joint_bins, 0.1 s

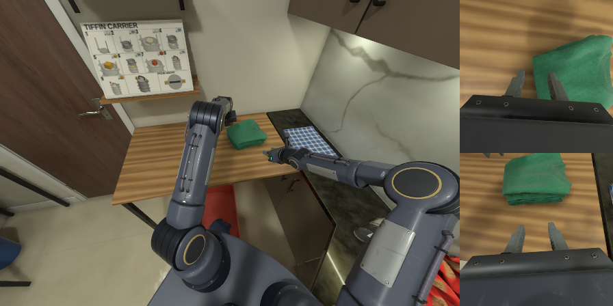R joints -10 56 17 89 -58 1 16, 604 115 129, 49 62 -61, 78 -63 -1, 41. L joints 0 53 -32 58 5 42 19, 688 411 123, 39 16 -91, 60 -79 12, 41. Torso joints 548. Base. Head 29 49. Camera 43 39 719, 58 32 -75, 48 -88 0

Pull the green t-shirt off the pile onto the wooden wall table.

118 125 117 131 134 125 132 96 126 131 125 125 129 135 138 96 128 128 128 128 128 128
